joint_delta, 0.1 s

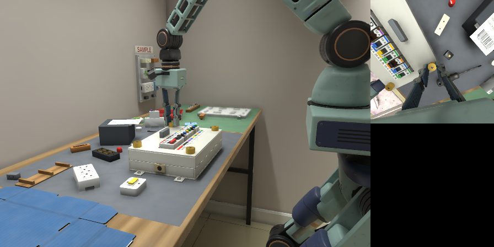R joints -5 39 -20 98 17 45 80, 541 -87 872, 0 -1 -100, 98 -21 1, 23. Torso joints 340. Base. Camera 140 797 1093, 36 -90 -23, -93 -36 -2

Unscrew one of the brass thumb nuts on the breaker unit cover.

R551488571504443489262489 B500500500
